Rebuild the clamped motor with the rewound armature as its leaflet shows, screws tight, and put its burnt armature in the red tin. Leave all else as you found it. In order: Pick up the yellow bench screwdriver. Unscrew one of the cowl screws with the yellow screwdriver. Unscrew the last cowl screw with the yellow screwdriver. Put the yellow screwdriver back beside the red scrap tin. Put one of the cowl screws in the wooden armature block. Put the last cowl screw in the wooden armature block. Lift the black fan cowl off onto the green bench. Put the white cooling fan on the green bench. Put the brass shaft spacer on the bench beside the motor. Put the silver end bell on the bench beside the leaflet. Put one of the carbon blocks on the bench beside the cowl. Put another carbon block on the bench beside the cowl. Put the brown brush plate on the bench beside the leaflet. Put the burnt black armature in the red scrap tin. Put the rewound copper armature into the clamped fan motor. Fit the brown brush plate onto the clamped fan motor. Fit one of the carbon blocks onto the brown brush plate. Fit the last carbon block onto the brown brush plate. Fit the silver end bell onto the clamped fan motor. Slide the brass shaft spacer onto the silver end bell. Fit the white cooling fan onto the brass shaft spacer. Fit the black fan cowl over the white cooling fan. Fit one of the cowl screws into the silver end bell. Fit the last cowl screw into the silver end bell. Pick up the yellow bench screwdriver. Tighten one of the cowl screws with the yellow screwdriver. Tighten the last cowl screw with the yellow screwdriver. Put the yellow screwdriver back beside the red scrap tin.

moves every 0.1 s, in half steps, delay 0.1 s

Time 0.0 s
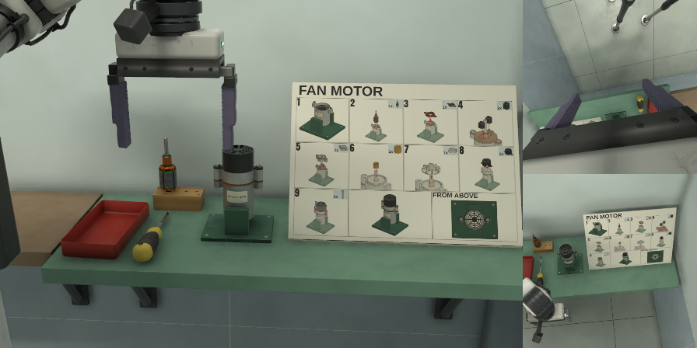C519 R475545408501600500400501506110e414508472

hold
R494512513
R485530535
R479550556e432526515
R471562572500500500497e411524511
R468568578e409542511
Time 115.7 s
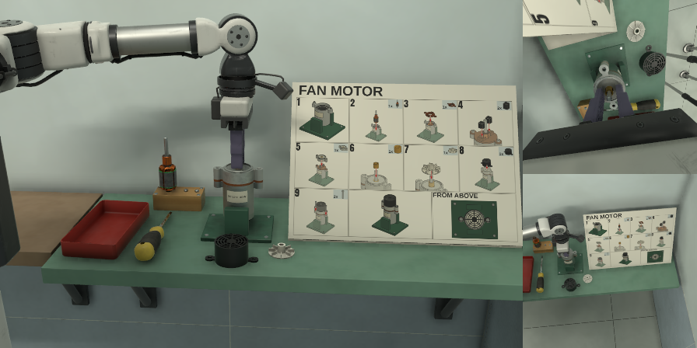C519 R490582496500600500494500400022e402529477

R502500500500500500496
hold
hold
R498500500500500500496
hold
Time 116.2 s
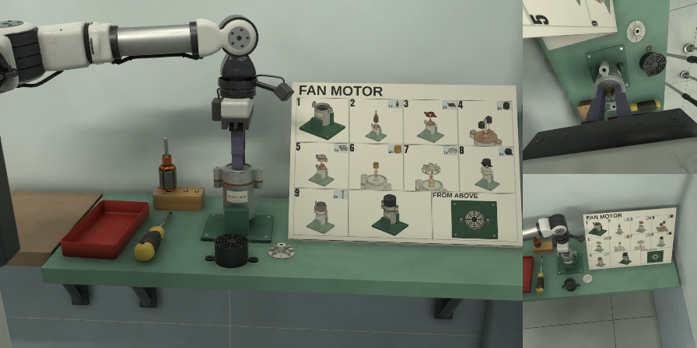C519 R491582496500600500494500400014e402529477

R500500500500500500496
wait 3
R500500500500500500497
R500500500500500500497
R500500500500500500497
R502500500500500500497
R502496500500500500497
R502472500500500500497
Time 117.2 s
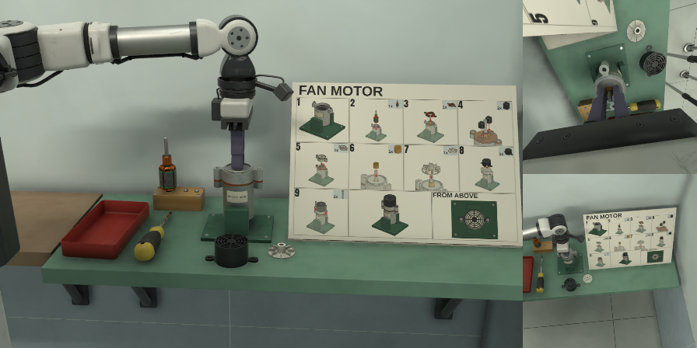C519 R490582496500600500494500400013e402529477

R500444500500500500497
R498428500500500500497
R491428497500500500497
R465450487500500500497
R437480476500500500497
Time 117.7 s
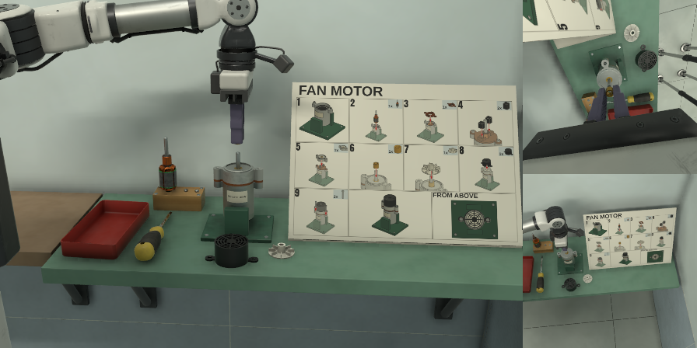C519 R489567495500600500493500400013e400521476

R420518469498500500506e416518496
R419548467
R435578472
R452596480
R469604487
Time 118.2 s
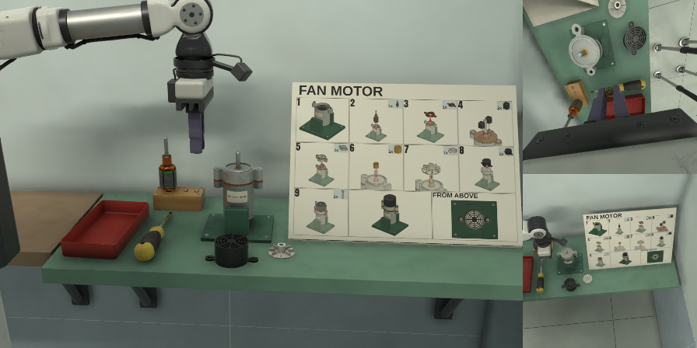C519 R470578488500600500494500400013e380529475

R480606491
R489606496
R493600497
R498582498
R500562498
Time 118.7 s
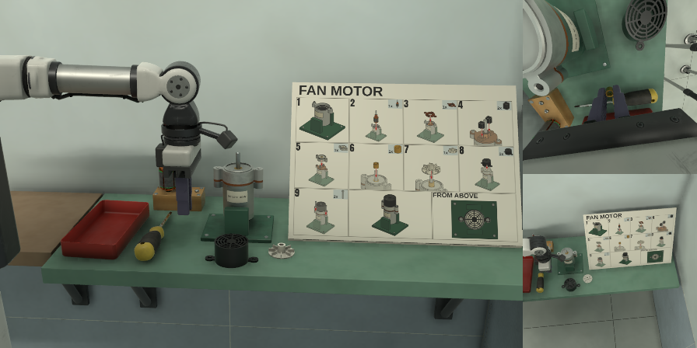C519 R466605487500600499494499400013e377542474

R500542500
R500528500
hold
hold
R500504500500500500510
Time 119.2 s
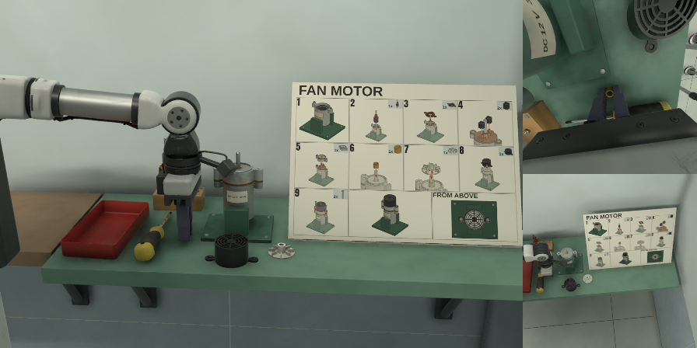C519 R466613487500600500494500400013e377545474

R500504500500500500508
hold
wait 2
R500500500
R500494500
R500472500e494494499
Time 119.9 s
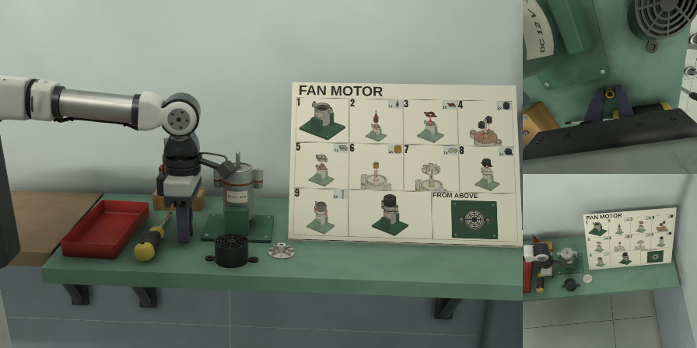C519 R466614487500600500494500400021e377545474

R500446500
R500422502
R505406503500500500512
R511398504
R520400509500500500540
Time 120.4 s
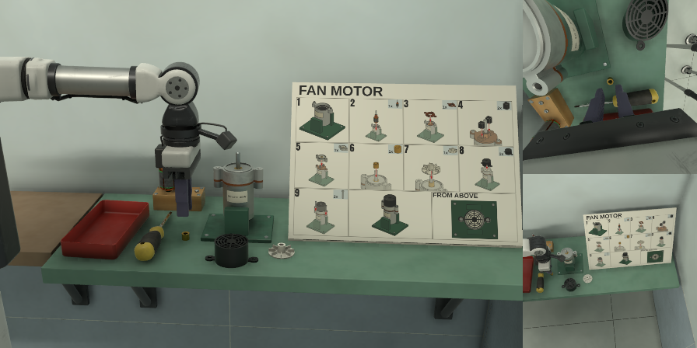C519 R467595487500600500494500400021e377535474

R535410515
R552426520500500500540
R572456529500500500527
R583484535
R576508530
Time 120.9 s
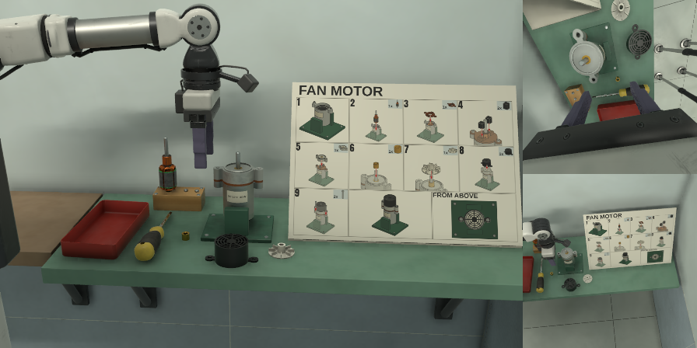C519 R478577491500600500494500400075e389527476

R557524523
R531538513
R511546504
R500540500
R500526500
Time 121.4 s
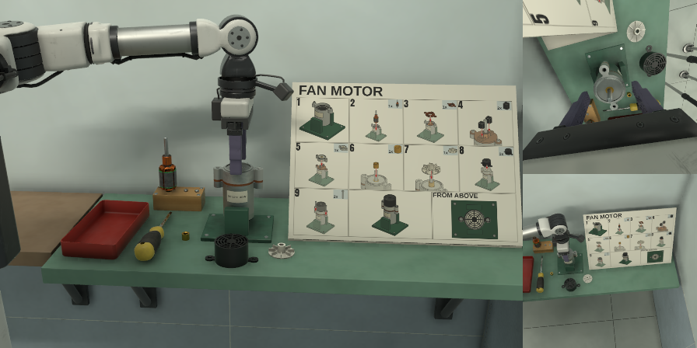C519 R491585496500600500494500400075e402531477

R500512500
hold
hold
R498500500500500500496
hold
R500500500
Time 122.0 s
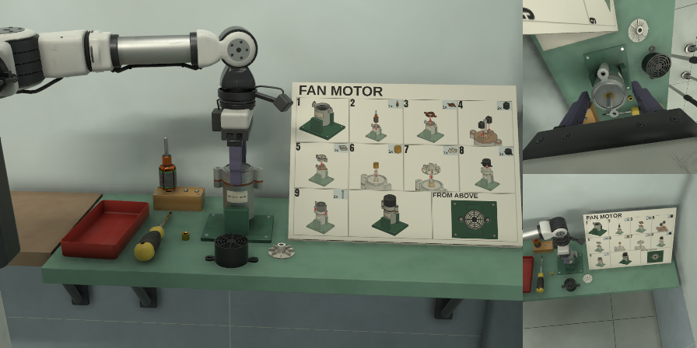C519 R490587496500600500494500400075e401531478

hold
hold
R500500500500500500496
hold
R500500500500500500496
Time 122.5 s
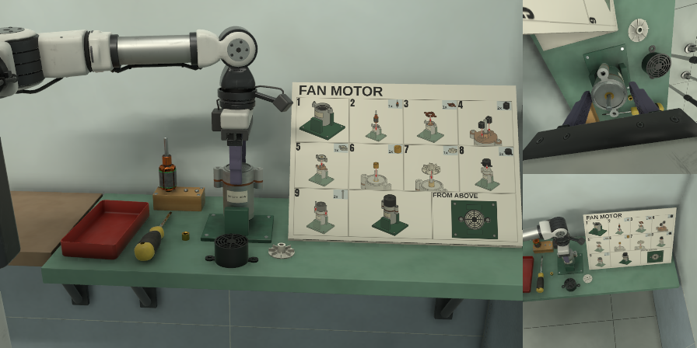C519 R490587496500600500494500400067e401531478

hold
R500500500500500500496
hold
R500500500500500500496
hold
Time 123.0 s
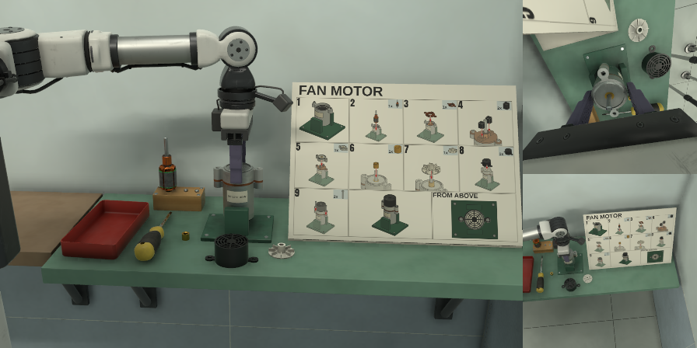C519 R490587496500600500494500400058e401531478

R500500500500500500496
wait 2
R500474500
R500444500
R500424500
R504422497
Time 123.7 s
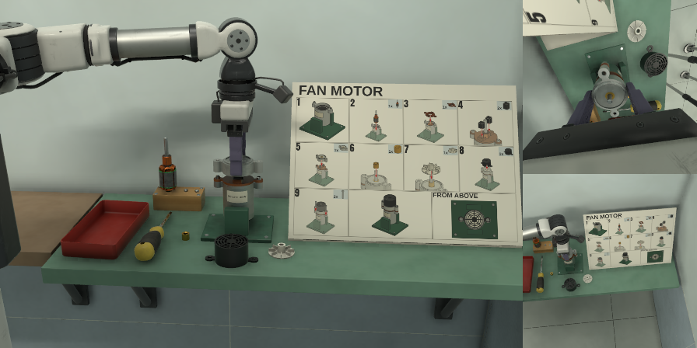C519 R490581496500600500494500400057e402528477

R518438487
R534458474e534484496
R558480456
R575494441
R584500433
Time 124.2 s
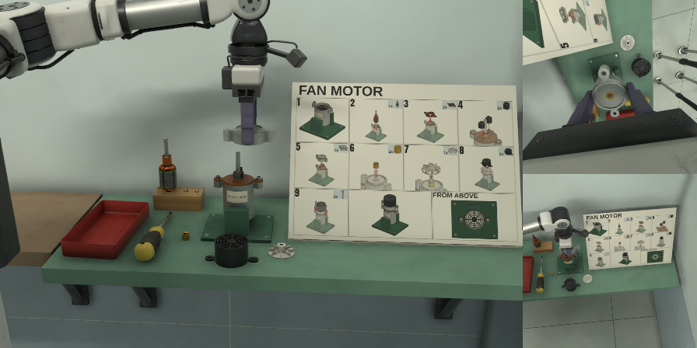C519 R500567489500600500494500400057e413522476

R584504433
R581520436500500500500
R575540441
R563564451
R548580462
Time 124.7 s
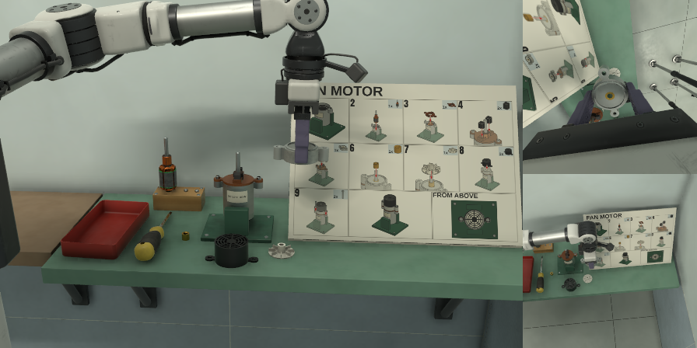C519 R521573472500600500494500400057e432525471

R534594472
R523602482
R514606490
R509602492
R503586495
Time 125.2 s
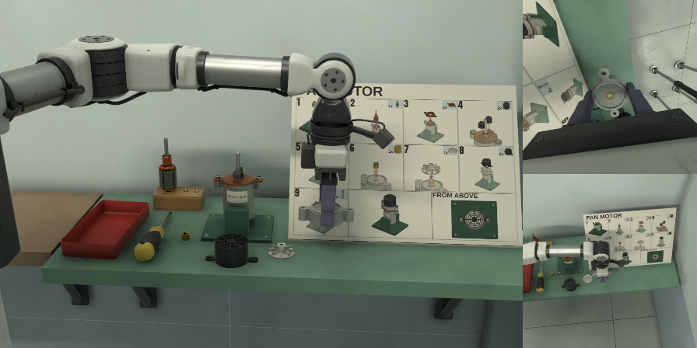C519 R529600466500600500494500400057e438538470

R500566498
R500544500
R500526500
R500512500
hold
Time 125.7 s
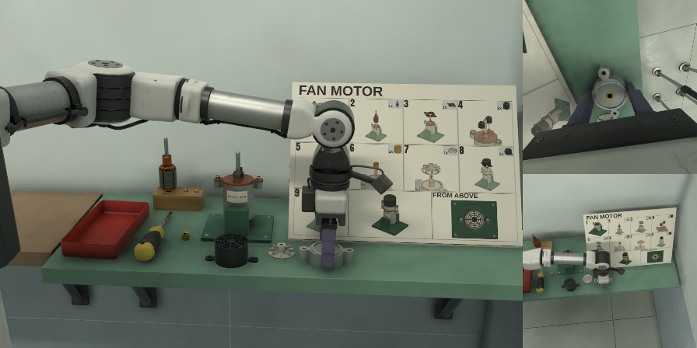C519 R529613466500600500494500400057e439543470

hold
R500504500500500500517
hold
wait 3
R500502500
hold
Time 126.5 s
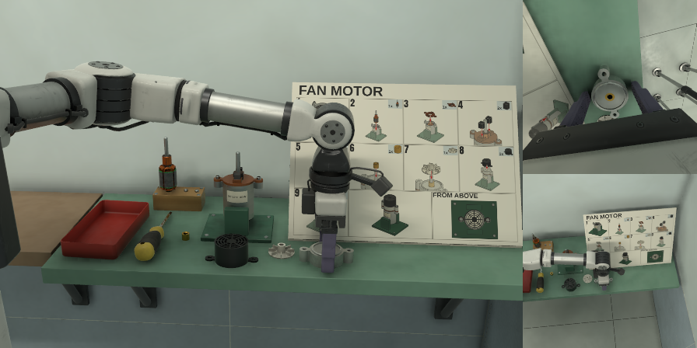C519 R529614466500600500494500400074e439543470

hold
R500486500
R500460500
R496434501500514500496
R494416503500540500500
R486408510500560500500e483464507
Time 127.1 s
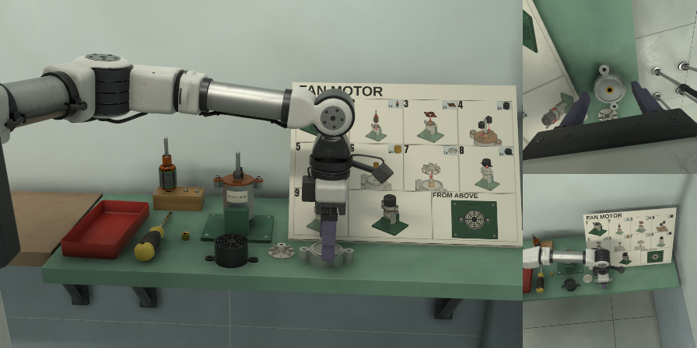C519 R528604466500600500486500401074e438537470

R471408521500568500500e473464510
R454418530500572502496
R440430540500572502500
R429446546498572500496
R421464551498574500500
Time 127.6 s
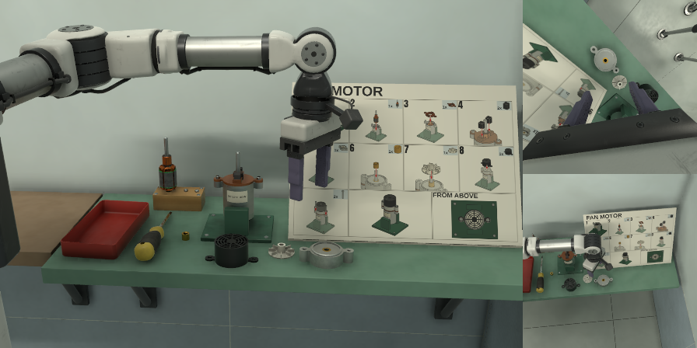C519 R517582473500600501429501430062e424528474

R416478556498574500496
R414490557500574502500
R419500552500570502496
R429510546500562500500
R449522533498546500496
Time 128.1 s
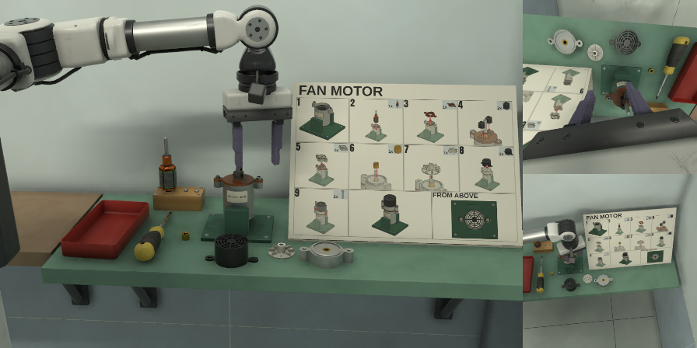C519 R495578488500600500401500489054e404529477

R474534516500526502500
R493538505500510502496
R500530500
R500516500500500500496
R500506500
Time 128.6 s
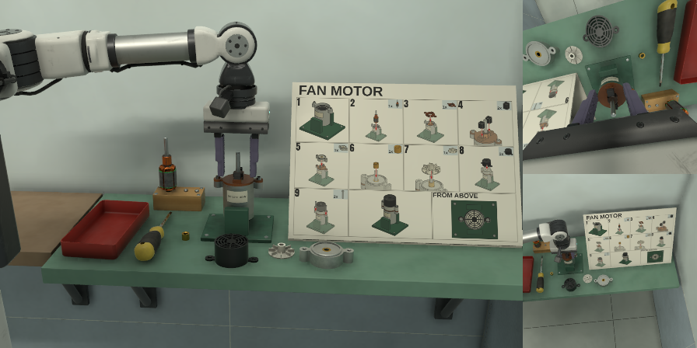C519 R490585491500600500400500506046e401532478

R500502500500500500496
hold
R500500500500500500496
hold
R500500500500500500496
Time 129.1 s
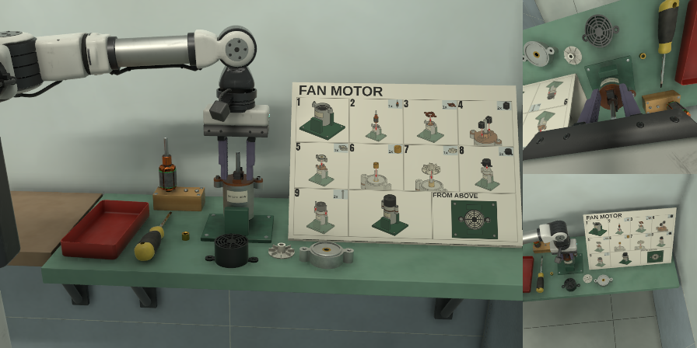C519 R490586491500600500400500506034e401533478

hold
R500500500500500500496
hold
R500500500500500500496
hold
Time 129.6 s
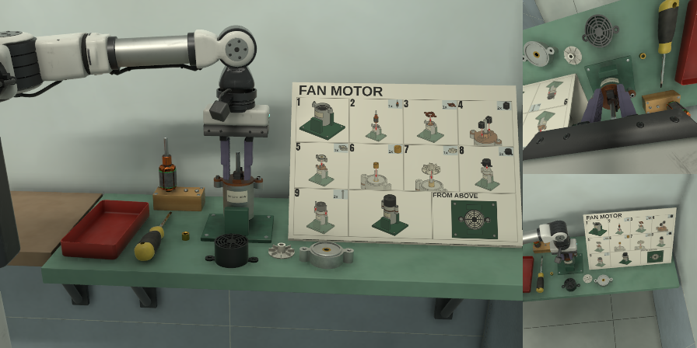C519 R490586491500600500400500507022e401533478

R500500500500500500496
hold
R500500500500500500496
hold
R500500500500500500496
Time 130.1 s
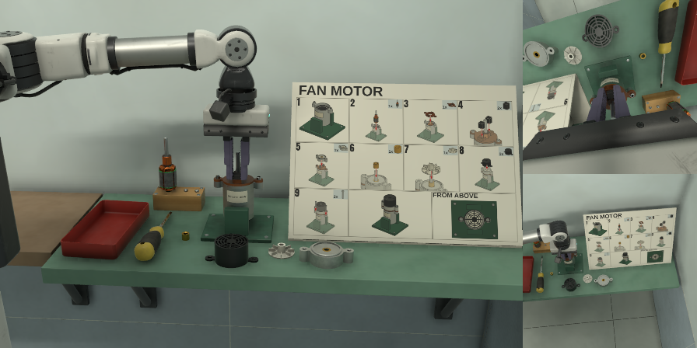C519 R490586491500600500400500507014e401533478

hold
R500500500500500500497
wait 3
R500476500
R497454496
R481456481
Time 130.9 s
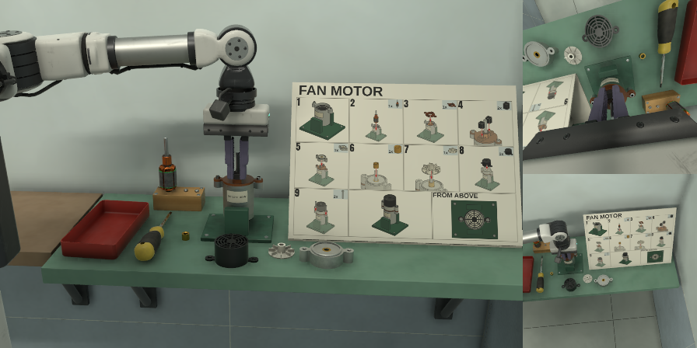C519 R490583491500600500400500507011e401530477

R462474464
R444506453
R438536445
R447568452e444542495
R464588465
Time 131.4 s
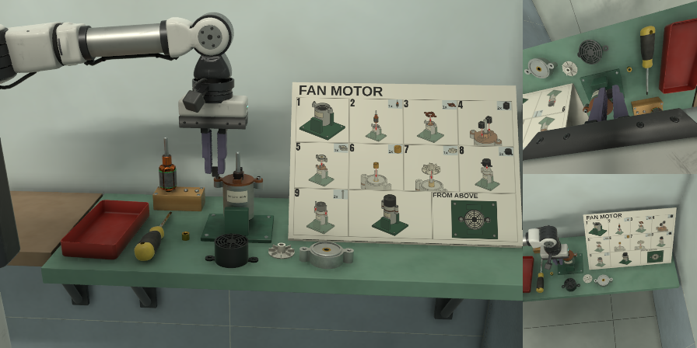C519 R478583480500600501400500507011e386533476

R478600479
R488598488
R495584493
R498564498
R498542500
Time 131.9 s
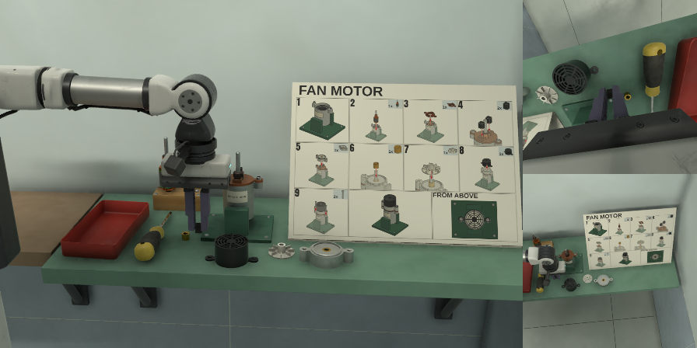C519 R473608476500600500400500507011e383545476

R500526500
R500512500
R500504500
hold
hold
R500504500500500500513
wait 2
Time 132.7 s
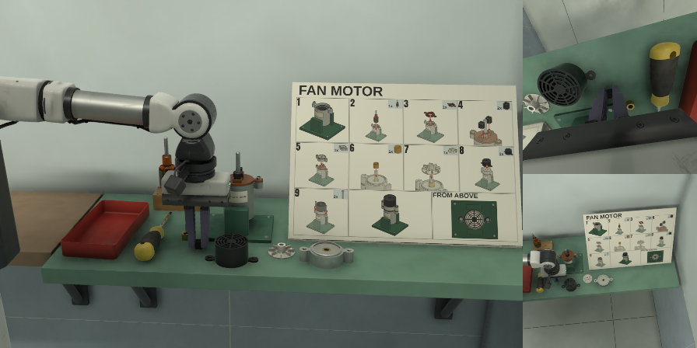C519 R473612476500600501400500506011e383546476

hold
hold
hold
R500484500
R500458500
